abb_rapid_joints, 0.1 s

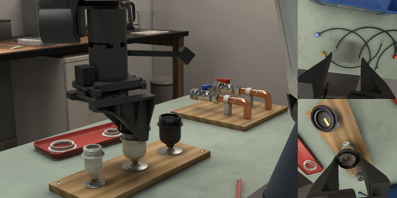R joints 41 14 99 66 91 -34, 305 -128 75, 2 -1 -100, -96 27 -2, 53. L joints 1 27 73 82 89 -3, 399 296 113, -4 -1 -100, 6 100 -1, 75. Camera -159 357 288, 65 -73 -24, -75 -66 -2
T_ROB_R: MoveAbsJ [40.5,14.0,99.4,66.2,91.2,-34.0], vmax, fine, tool0;
T_ROB_R: g_MoveTo 52.9;
T_ROB_L: MoveAbsJ [0.6,27.0,73.2,81.9,89.3,-2.9], vmax, fine, tool0;
T_ROB_L: g_MoveTo 75.0;

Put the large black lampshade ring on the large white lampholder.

T_ROB_R: MoveAbsJ [37.7,15.4,97.5,66.6,91.2,-11.7], vmax, fine, tool0;
T_ROB_R: g_MoveTo 50.2;
